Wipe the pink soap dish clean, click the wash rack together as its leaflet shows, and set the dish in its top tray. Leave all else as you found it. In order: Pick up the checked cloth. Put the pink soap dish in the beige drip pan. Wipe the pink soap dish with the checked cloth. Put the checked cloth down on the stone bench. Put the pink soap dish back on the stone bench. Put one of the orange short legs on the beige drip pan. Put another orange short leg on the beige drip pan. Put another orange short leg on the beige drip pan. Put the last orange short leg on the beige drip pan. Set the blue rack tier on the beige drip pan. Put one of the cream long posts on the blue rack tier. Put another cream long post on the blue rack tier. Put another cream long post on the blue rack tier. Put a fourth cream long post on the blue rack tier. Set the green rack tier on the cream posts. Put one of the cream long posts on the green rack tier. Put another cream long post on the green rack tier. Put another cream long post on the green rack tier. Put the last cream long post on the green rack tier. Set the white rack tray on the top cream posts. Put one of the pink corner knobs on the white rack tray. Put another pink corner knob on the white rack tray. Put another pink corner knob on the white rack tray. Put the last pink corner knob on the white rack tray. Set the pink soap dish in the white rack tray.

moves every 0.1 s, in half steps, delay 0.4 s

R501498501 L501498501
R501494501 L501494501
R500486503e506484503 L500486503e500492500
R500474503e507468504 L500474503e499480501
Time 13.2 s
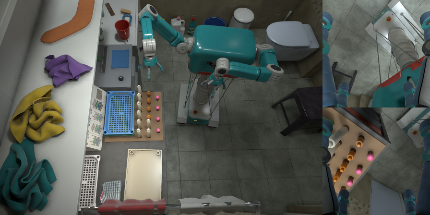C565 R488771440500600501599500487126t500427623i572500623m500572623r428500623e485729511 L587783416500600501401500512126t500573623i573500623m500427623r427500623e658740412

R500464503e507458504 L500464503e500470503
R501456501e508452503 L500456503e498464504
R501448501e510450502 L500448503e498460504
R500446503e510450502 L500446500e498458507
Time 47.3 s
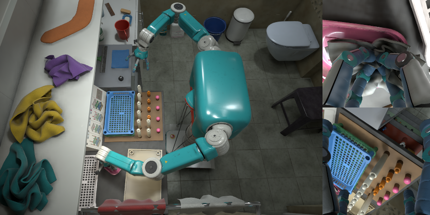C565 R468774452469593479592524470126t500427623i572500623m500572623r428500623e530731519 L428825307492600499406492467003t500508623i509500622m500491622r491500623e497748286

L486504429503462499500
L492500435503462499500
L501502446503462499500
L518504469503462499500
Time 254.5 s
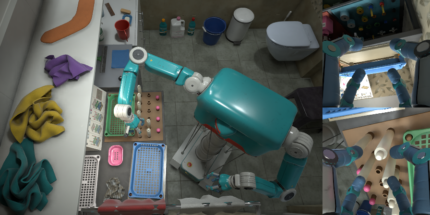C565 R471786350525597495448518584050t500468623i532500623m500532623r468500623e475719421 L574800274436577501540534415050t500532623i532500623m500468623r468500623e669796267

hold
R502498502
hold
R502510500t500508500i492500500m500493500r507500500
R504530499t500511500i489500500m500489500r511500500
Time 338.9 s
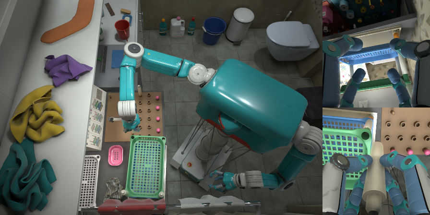C565 R470746336501600500568499574017t500484622i515500622m500514622r485500622e471697406 L574782274436577501540534415050t500532623i532500623m500468623r468500623e664784280

hold
hold
hold
R499496504
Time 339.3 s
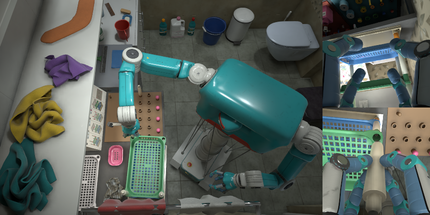C565 R470747331500600500568500574017t500484622i515500622m500514622r485500622e470699402 L574782275436577501540534415050t500532623i532500623m500468623r468500623e664784280

hold
hold
hold
R494502499
R486508496500500498500
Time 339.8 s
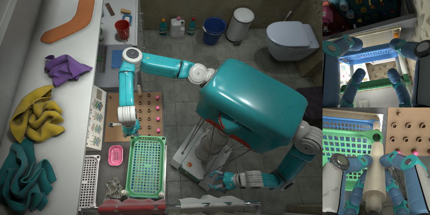C565 R470747331500600500568500574017t500484622i515500622m500514622r485500622e470699402 L574782274436577501540534415050t500532623i532500623m500468623r468500623e664784279

R490516497
R498520500
R502520502
R502520502
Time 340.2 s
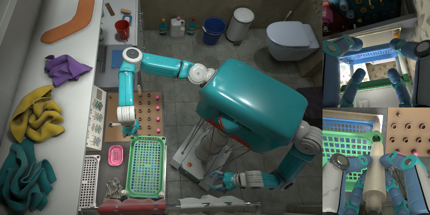C565 R469747330500600500568500574017t500484622i515500622m500514622r485500622e470699402 L574782274436577501540534415050t500532623i532500623m500468623r468500623e664784279

R500522500
R500522500
R500516500
R502518502500500500500
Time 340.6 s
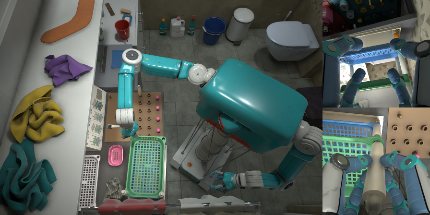C565 R468752330501600500568499574017t500484622i515500622m500514622r485500622e470701402 L574782274436577501540534415050t500532623i532500623m500468623r468500623e664784279

Rm501487493
R500514502t500509496i486500493
R500504502
R500494502
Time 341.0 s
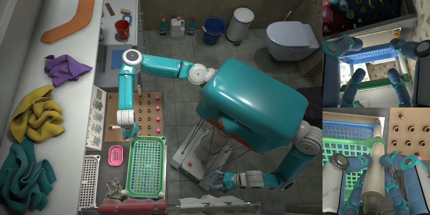C565 R468754330500600500568500574016t500484622i515500622m500514621r486500622e470702402 L574781275436577501540534415050t500532623i532500623m500468623r468500623e664784280

R500494502
hold
hold
hold
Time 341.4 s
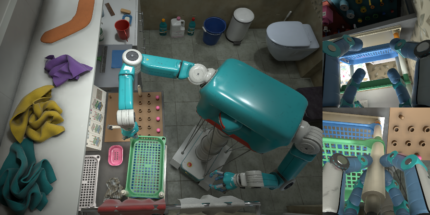C565 R468754330500600500568500574016t500484622i515500622m500514621r486500622e470702402 L574782275436577501540534415050t500532623i532500623m500468623r468500623e664784280

R500494502i486500493m500487494r513500493
Rt500504498i494500497m500494497r506500497
Rt500499500i501500500m500501500r499500500
R502496500t500498500i502500500m500502500r499500500
